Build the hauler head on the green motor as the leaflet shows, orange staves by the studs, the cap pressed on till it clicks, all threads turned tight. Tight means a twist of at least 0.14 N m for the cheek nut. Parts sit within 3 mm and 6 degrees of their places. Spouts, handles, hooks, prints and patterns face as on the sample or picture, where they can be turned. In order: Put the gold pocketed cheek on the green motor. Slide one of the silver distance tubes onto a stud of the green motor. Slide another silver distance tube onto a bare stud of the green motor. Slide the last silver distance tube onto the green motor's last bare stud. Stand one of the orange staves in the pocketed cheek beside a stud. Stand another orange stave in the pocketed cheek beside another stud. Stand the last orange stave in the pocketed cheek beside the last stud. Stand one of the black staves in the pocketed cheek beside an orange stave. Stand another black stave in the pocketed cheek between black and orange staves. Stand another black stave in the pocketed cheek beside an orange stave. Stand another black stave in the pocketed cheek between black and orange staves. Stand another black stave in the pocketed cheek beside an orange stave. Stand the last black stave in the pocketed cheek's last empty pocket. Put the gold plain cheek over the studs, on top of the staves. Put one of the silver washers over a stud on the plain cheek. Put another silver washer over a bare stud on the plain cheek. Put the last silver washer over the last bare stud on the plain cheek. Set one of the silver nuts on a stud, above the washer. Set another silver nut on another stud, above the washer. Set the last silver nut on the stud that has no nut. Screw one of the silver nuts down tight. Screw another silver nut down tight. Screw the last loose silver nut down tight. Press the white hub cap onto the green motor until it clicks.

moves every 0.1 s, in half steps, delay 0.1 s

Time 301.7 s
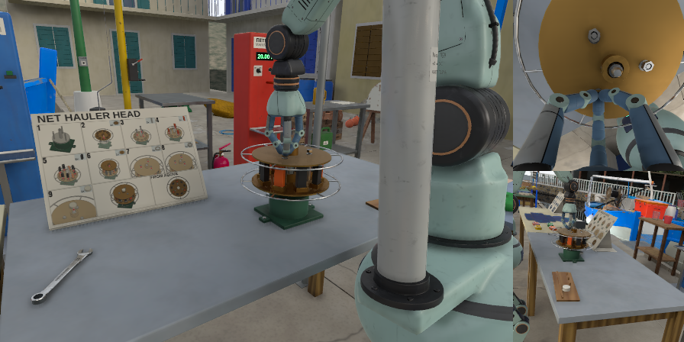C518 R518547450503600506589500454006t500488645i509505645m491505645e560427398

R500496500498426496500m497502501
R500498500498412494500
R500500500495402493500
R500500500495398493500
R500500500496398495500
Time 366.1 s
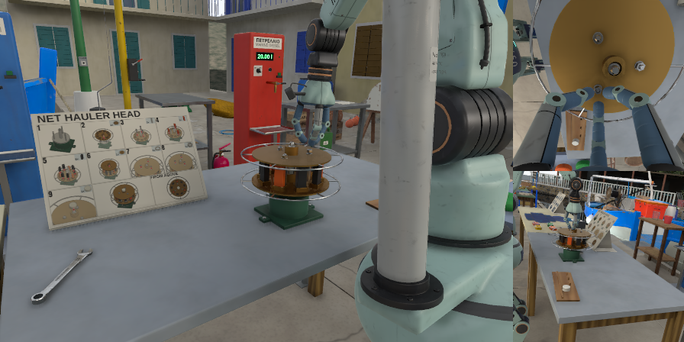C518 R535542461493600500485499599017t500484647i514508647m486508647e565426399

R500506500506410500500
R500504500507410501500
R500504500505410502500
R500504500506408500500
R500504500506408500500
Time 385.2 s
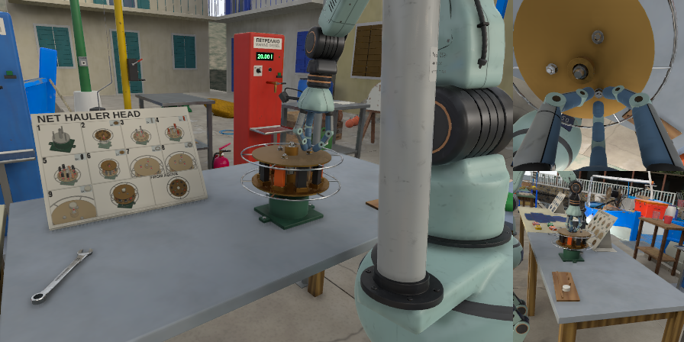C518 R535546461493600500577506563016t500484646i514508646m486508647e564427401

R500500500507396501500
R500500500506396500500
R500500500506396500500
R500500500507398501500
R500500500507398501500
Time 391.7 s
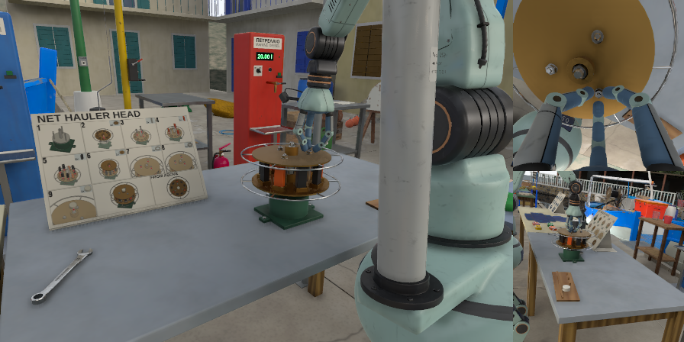C518 R535546461493600499578506563017t500483647i514508646m486508647e564427401

R500500500507398501500
R500500500507398501500
R500500500507396501500
R500500500507396501500
R500500500507396501500
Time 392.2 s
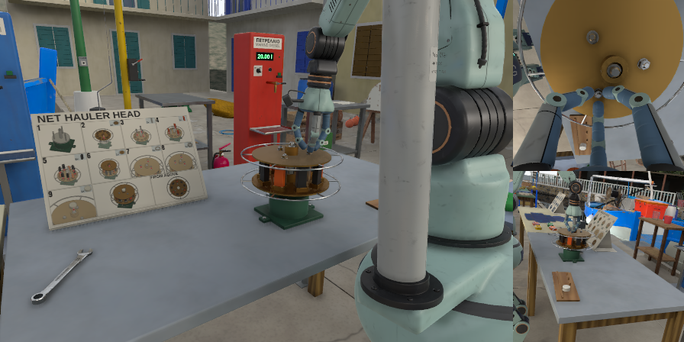C518 R535546461493600499491500600017t500483647i514508646m486508647e564427401

R500500500506398500500
R500500500506398500500
R500500500507398501500
R500500500507396501500
R500500500507396501500
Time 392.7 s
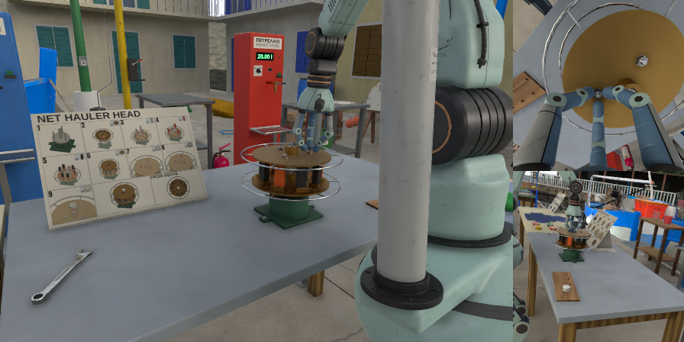C518 R535546461493600499413494548017t500483647i514508646m486508647e564427401

R500500500507396501500
R500500500507398501500
R500502500507398501500
R500502500507406501500
R500504500506418500500t500506499i496498500m505497499
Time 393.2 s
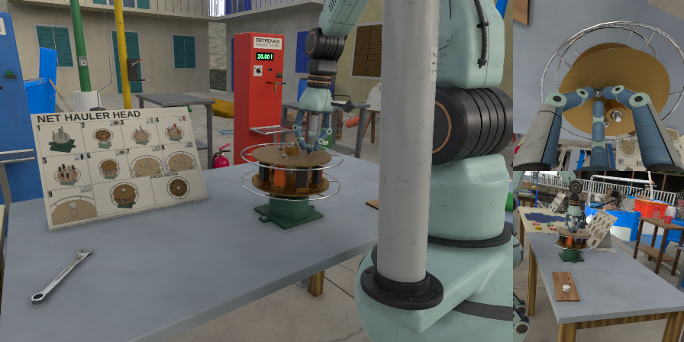C518 R535547461493600499412493453017t500483647i514508646m486508647e564427401

R500506500504436500500
R500508500503456501500i496498500m504498500
R500506500502478499500t500503499i496498498m504498498
R500504500500494500500t500505497i494497496m506497496
Rt500505498i494496497m507496497
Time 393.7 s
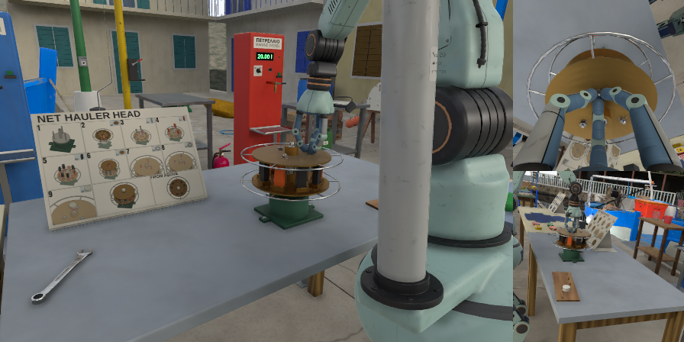C518 R535548462493600500447496415007t500489646i510506646m491505646e563428402

Rm505497498
R499502498500504500500i495497498m505497498
R500504500497522499500t500505498i494497497m506497497
R500504500497546499500t500506497i493496496m507496496
R500504500496574500500t500506497i492496495m508496495
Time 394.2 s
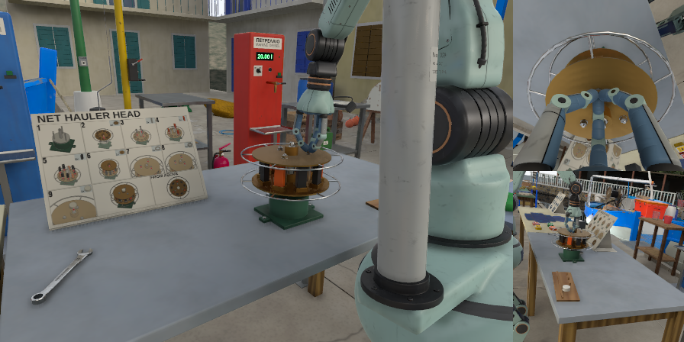C518 R535548462493600499442495419002t500491646i508505645m493504645e563428402

R500504500493596499500t500505497i491495494m509495494
R500504500491606499500t500505497m510495494
R499504498493606499500i492495495m509496495
R501504497493608499500
R501504497491608499500i491495495m509496495
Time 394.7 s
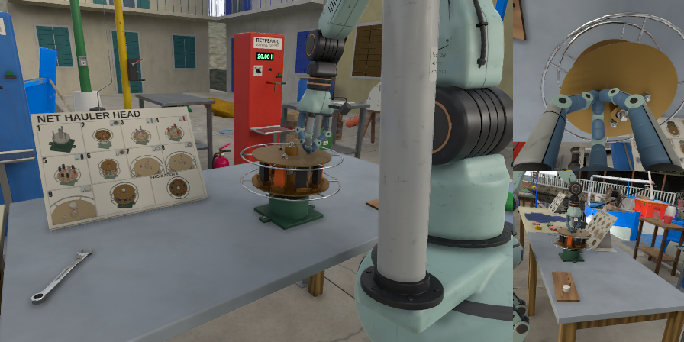C518 R535548462493600500401493490000t500493644i508504645m493503645e563427402

R499504498491608499500
R499504498491608499500
R499504498493608499500
R499506498493606499500
R499506498491608499500
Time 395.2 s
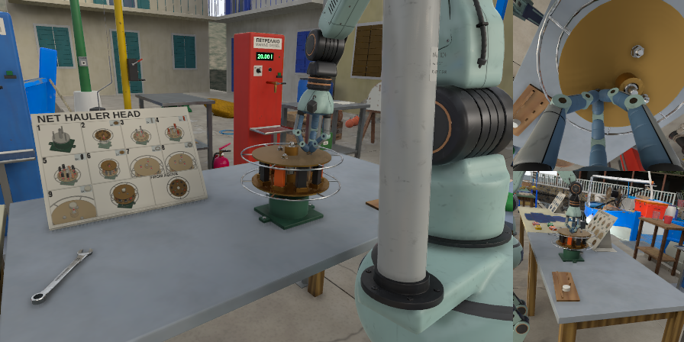C518 R535548462493600500437496578000t500493644i508504645m493503645e563427402

R499506498491608499500
R499506498491608499500
R497506499493606499500
R497506499493606499500
R497506499493608499500
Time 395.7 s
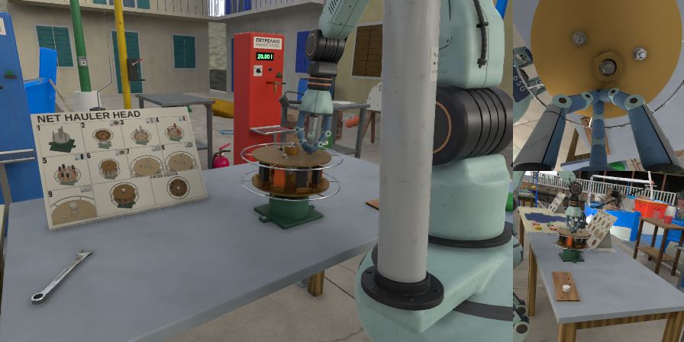C518 R536548462493600500531502595000t500493644i508505645m493504645e563428402

R497506499491608499500
R498506501492608501500
R498506501493606499500
R498506501493604499500
R498508501493594499500
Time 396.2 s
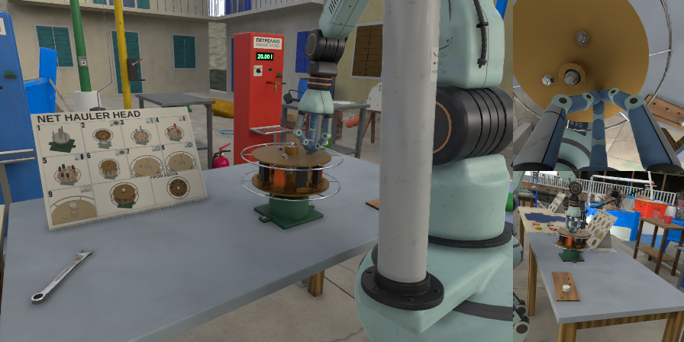C518 R536547461493600499597507525000t500495643i508505645m493504645e563428402

R500508500495582498500t500502499m509494494
R500508500496560500500t500499501i494497496m506495496
R500506500498536501500t500493503i501501499m498499499
R498500501500504500500t500489504i505503501m493502501
R498494501502474499500t500488504i506503501
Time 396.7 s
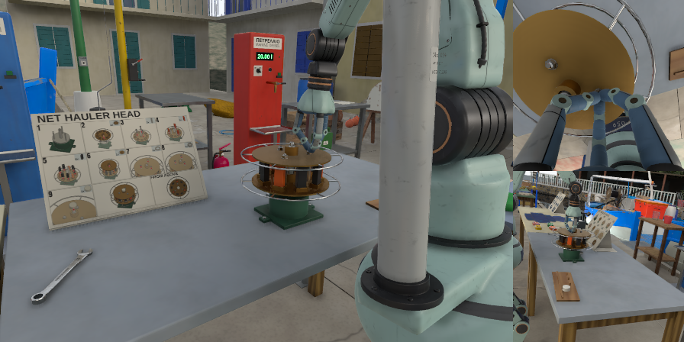C518 R536547461493600500592507462000t500495643i508505645m493505645e564427402

R500494500504442498500t500492503i505503502
R499496498504418500500t500497501
R500498500505406502500
R500500500507404501500
R500500500507404501500t500501500
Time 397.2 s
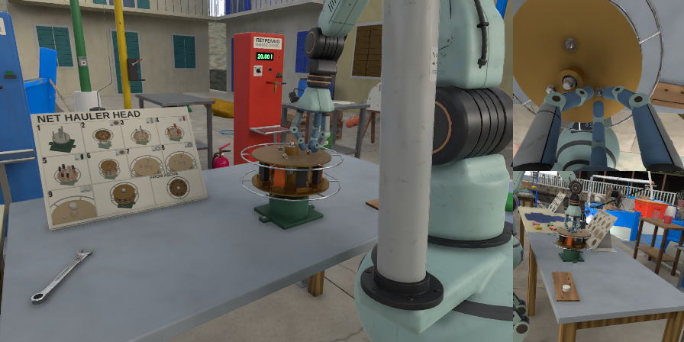C518 R535546461493600499598507519017t500483647i514508647m486508647e564427401

R500500500505406502500
R500500500507404501500
R500500500507406501500
R500500500506402500500
R500502500506408500500
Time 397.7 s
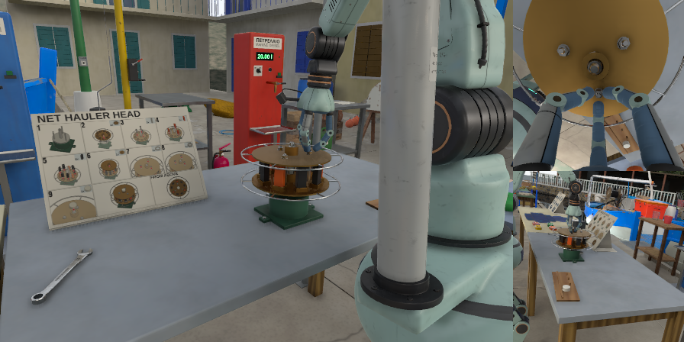C518 R535546461493600500544503590016t500484647i514508647m486508647e564427401

R500502500504434500500
R500500500503458501500
R500500500500480500500
R500500500500494500500
R500500500500498500500
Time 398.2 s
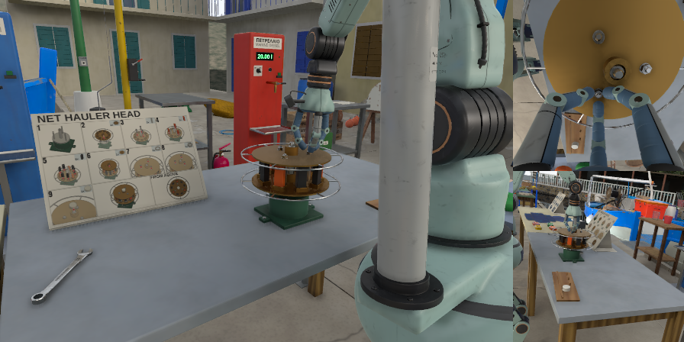C518 R535547461493600499491500600016t500484647i514508647m486508647e564427401

hold
hold
R500500500500516500500
R500500500497536499500
R500500500496562500500
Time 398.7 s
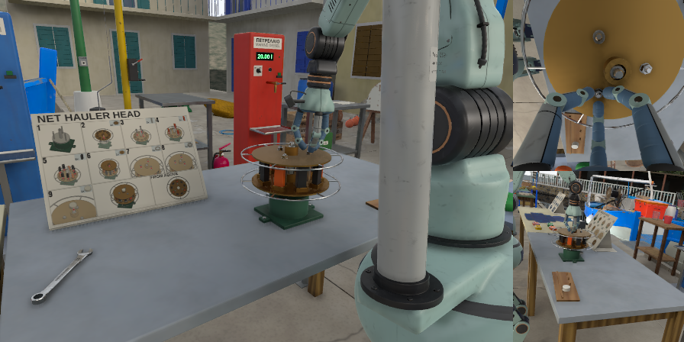C518 R535546461493600500495500600016t500484647i514508647m486508647e564427401

R500500500496580500500
R500500500496568500500
R500500500496542500500
R500500500498520501500
R500500500500506500500
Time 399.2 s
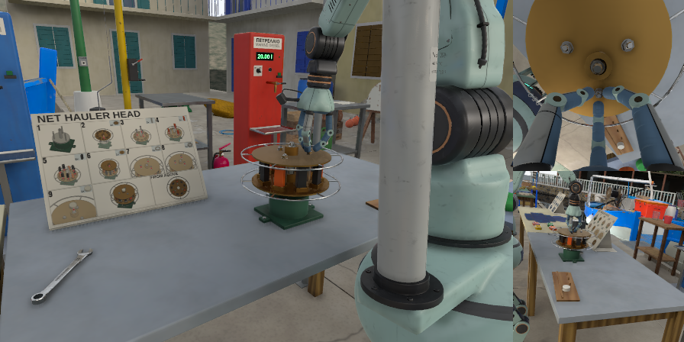C518 R535546461493600499548504587016t500484647i514508647m486508647e564427402

hold
hold
R498506501501500491500
R498512501501500487500
R498510501501500491500
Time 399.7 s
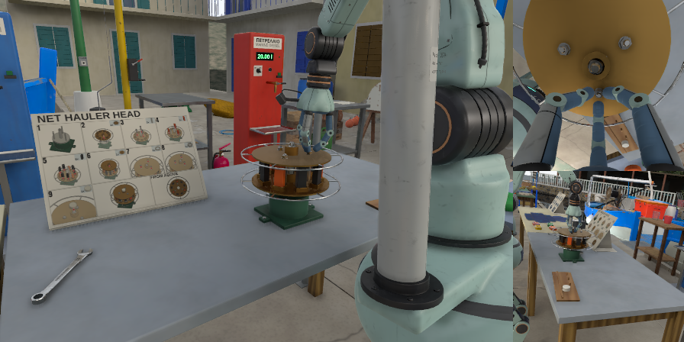C518 R535547461496600499551503586016t500484647i514508647m486508647e563427402

R500506500500500496500
hold
hold
R498500501t500506500i496497500m504498500
hold
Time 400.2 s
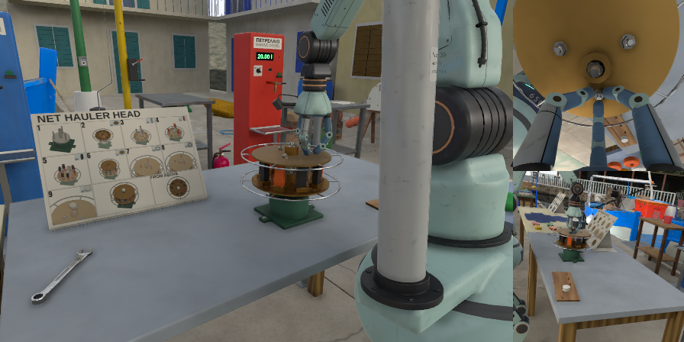C518 R535549461500600500551500586016t500484647i514508647m486508647e562428403

Rt500506500i495497500m504498500
Rt500502499i498499499m501499499
Rt500511494i487492492m513492492
Rt500520487i476486481m524486482
Rt500526482i469482473m531482474
Rt500522486i475485479m525486479
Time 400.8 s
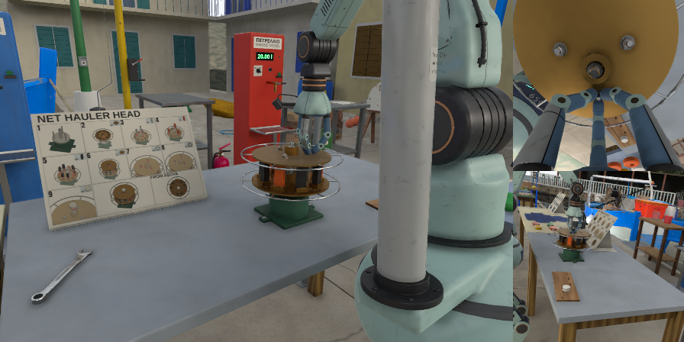C518 R535548461500600500551500586002t500491645i507504645m492504645e562428403

Ri474485478m526485478
Rt500519487i473485477m527485477
Rt500520487
R500506500500502500500
R502508499500510500500
R502510499500520500500
R500510500500528500500
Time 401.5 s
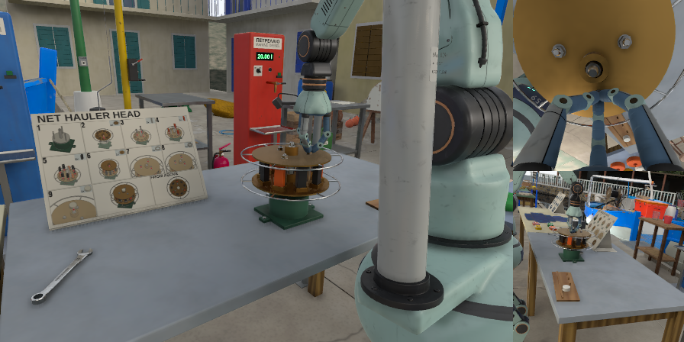C518 R535548461500600500556500583000t500494644i507504645m492504645e562428403

R500510500500534500500
R500510500500534500500
R500510500499534498500
R500510500499530498500
R502510499500526500500
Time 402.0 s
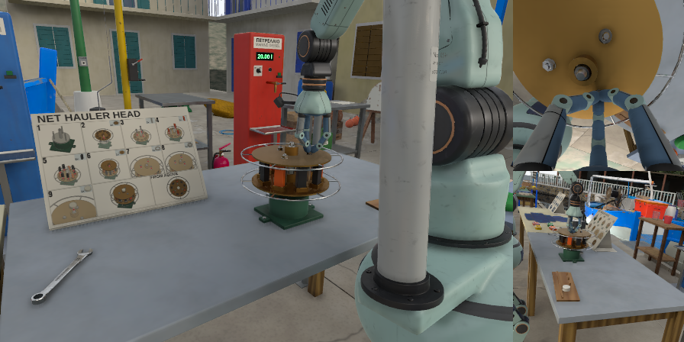C518 R535548462500600500578500563000t500494644i507504645m492505645e562428403

R502510499500516500500
hold
hold
R500504500t500519487
R500496500t500513492i480489485m520488485
R502492499500502500500t500500499i494497496m506497496
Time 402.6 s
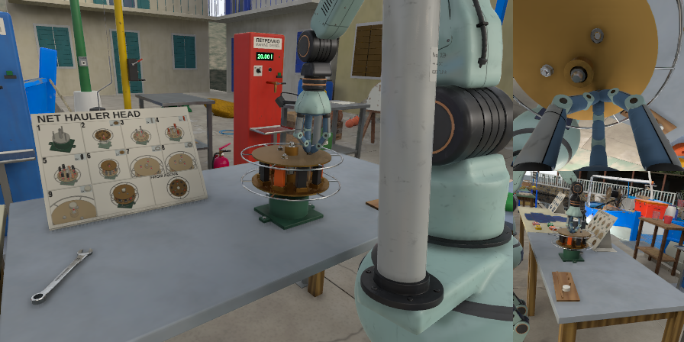C518 R535548462500600500583500555000t500494644i507504645m492504645e562428403

R502488499t500490502i506503501m495503501
Rt500487504i509505503m492505503
hold
Ri504502501m496502501
hold
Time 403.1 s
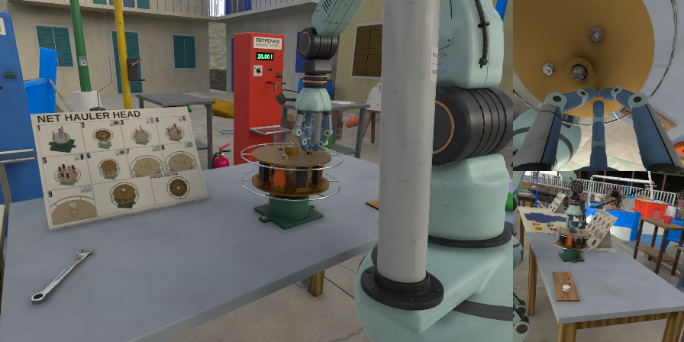C518 R535546461500600500584500555015t500484646i513508646m487508646e563428402

hold
hold
R500500500500484500500
R500500500500464500500
R500500500500434500500
R500502500500408500500
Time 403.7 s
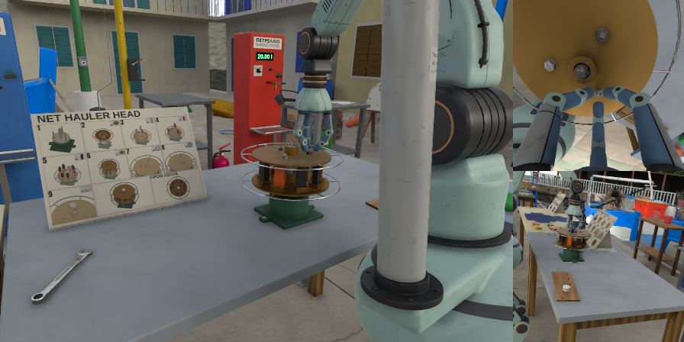C518 R535546461500600500576500565017t500483647i514508646m486508646e563428402

R500502500498396501500
R500500500498398501500
R500500500500426500500
R500500500500456500500
R500500500500480500500
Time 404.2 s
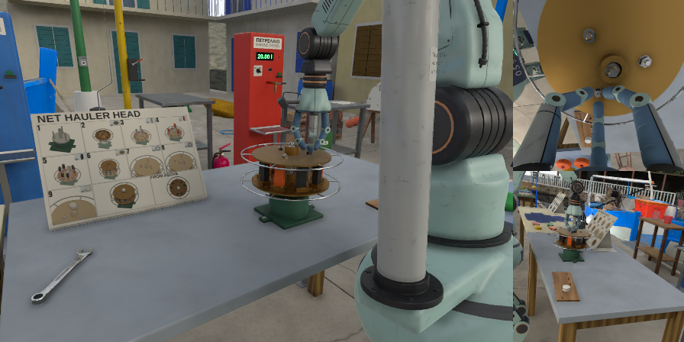C518 R535547461500600500501500600017t500483647i514508646m486508646e563428402

R500500500
hold
hold
R500506500t500501500
R500512500
R500510500
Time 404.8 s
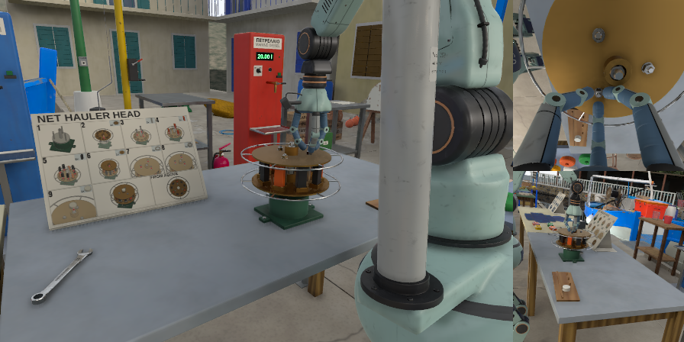C518 R535547461500600500492500600017t500483647i514508646m486508646e562428402

R500506500
hold
hold
Rt500505500i497498500m504498500
hold
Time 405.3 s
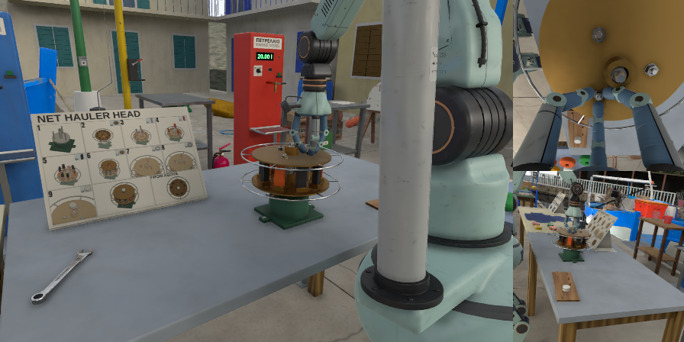C518 R535549461500600500493500600016t500484647i514508646m486508646e562428403

Rt500505500i496498500
Rt500500499i496498500m504498500
Rt500506497i494497497m506497497
Rt500516491i482490488m518490488
Rt500524485i473484477m528484477
hold
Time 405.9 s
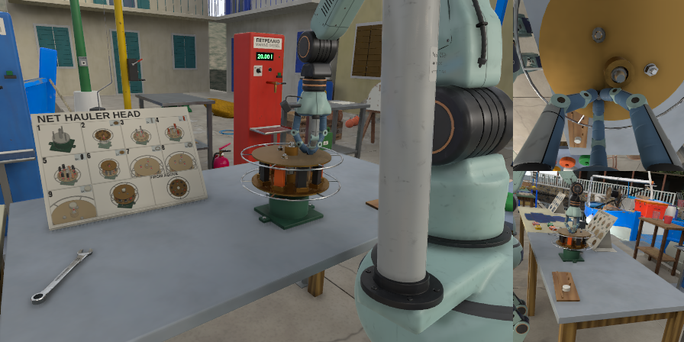C518 R535548461500600500493500600002t500492645i508505644m492504644e562428403

Ri476486480m524486480
Ri475486480m525486479
Rt500519488i475486479
Rt500519487i474485478m526485478
hold
R500504500500502500500
R500508500500510500500
R500510500500522500500
R500510500500532500500
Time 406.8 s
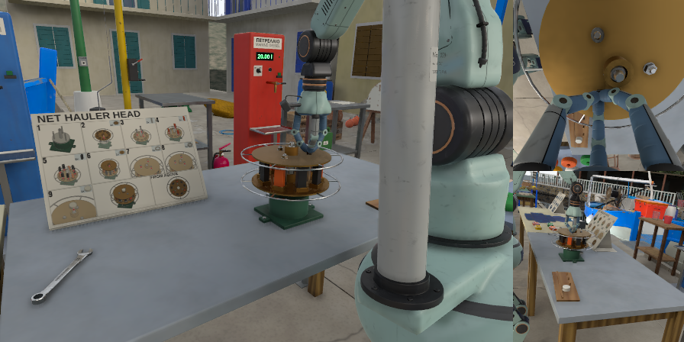C518 R535548461500600500496500600000t500494644i508505644m492504644e562428403

R500510500500540500500
R500510500500544500500
R500510500498544501500
R500510500497544499500
R500510500499544498500
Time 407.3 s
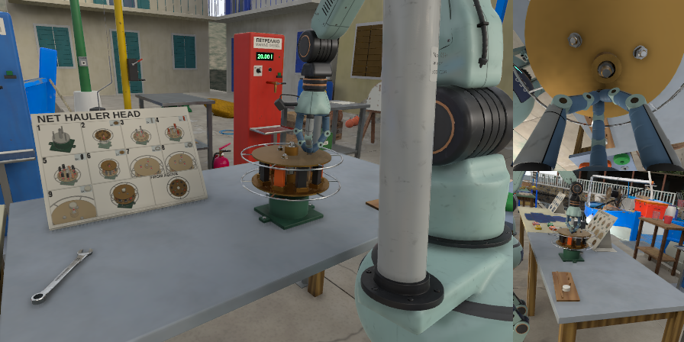C518 R535548461499600500531500595000t500494643i508505644m493504644e562428403

R500510500500544500500
R500510500500542500500
R500510500500532500500
R500510500500522500500
R500510500499518498500
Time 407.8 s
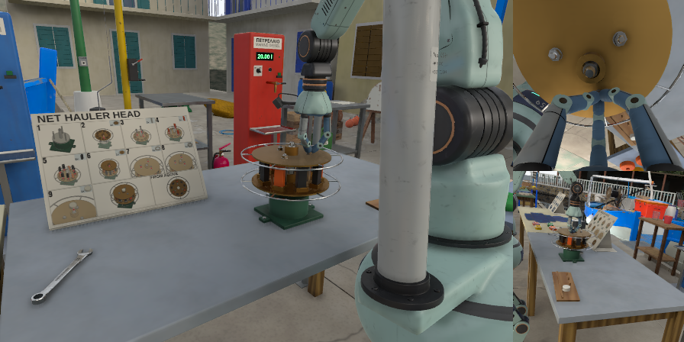C518 R535548461500600500563500578000t500494644i508504644m493505644e562428403

R500500500500494500500
hold
R501502502
hold
hold
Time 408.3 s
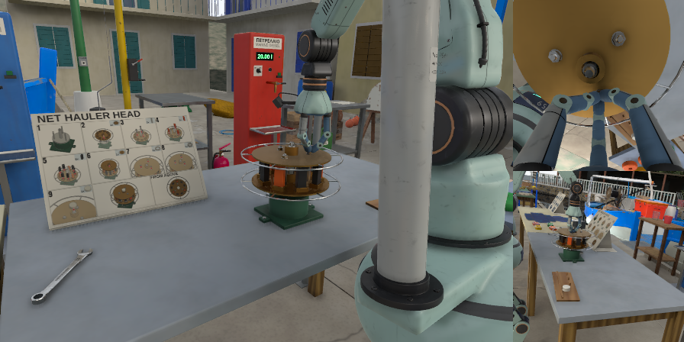C518 R535548461500600501563500578000t500495643i508505645m493505645e562428403

R501500502t500516489i476486479m524485479
R501498502t500507495i486491489m514491489
R501494502t500494502i500500499m500500499
R501490502t500489504i506503502m493504502
Ri508505503
hold
Ri503502501
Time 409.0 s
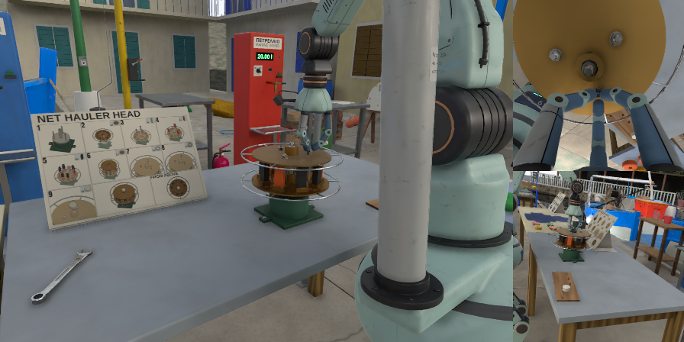C518 R535546462500600501563500577011t500486646i512506645m488507646e563428402

Rt500499500
R500498500
R500486500
R499474498
R499470498
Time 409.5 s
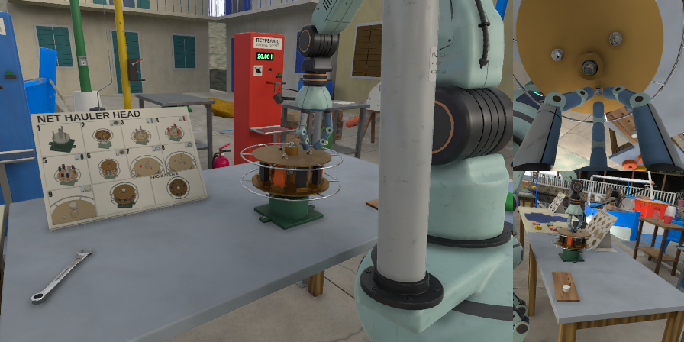C518 R535544462500600500563500577017t500484647i514508646m486508647e563427401

R497474497
R491480495
R483484490
R467488479
R451494466
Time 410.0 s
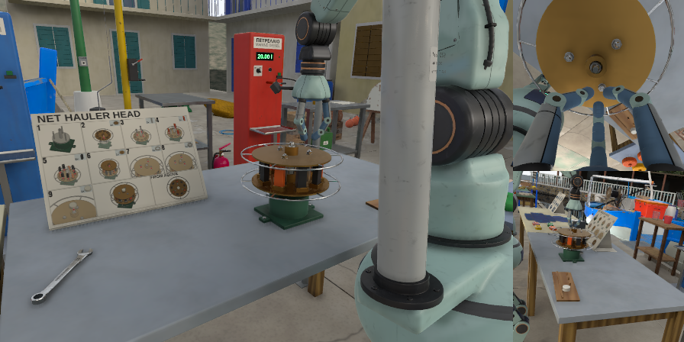C518 R532538460500600501563500577017t500484647i514508646m486508647e565426397

R442500459
R442504461
R458508472
R479514485
R491518493
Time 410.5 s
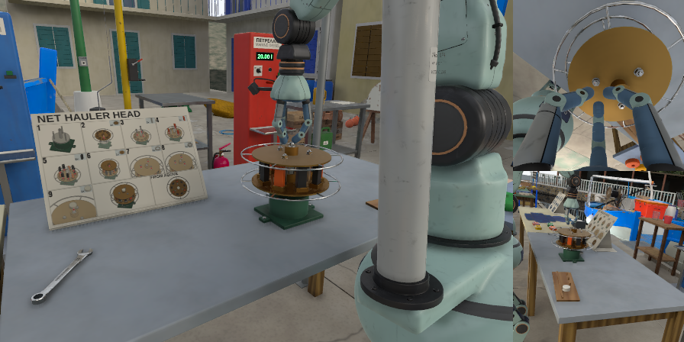C518 R519539450500600501563499577017t500483647i514508646m486508647e563426395

R494522496
R497526499
R500526500
R500520500
R500510500
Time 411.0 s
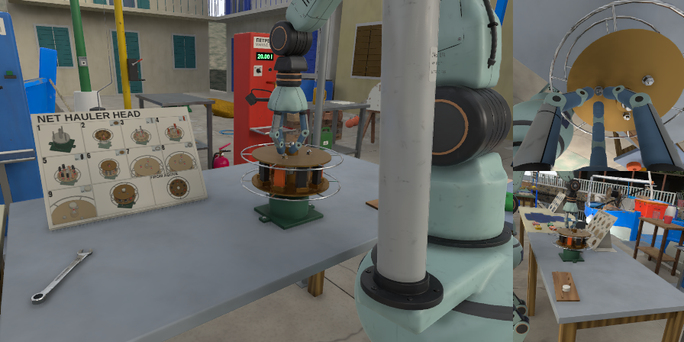C518 R518546450500600500563500577017t500483647i514508646m486508647e561427398

R500504500
hold
hold
R500506500500496500500
R500512500499492498500
R500512500499492498500
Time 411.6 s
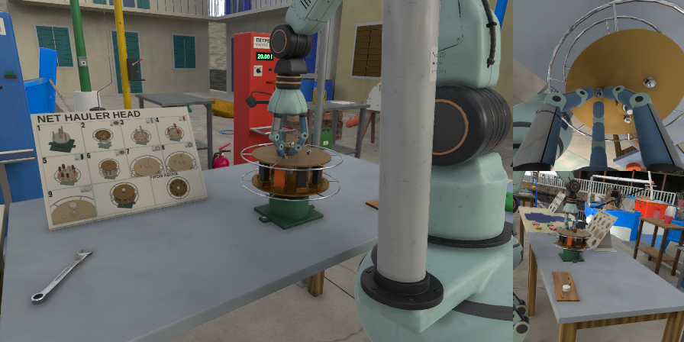C518 R518547450499600500562500578017t500483647i514508646m486508647e560427399

R500508500500494500500
R500502500500496500500
hold
hold
Rt500505500i496498500m504497500
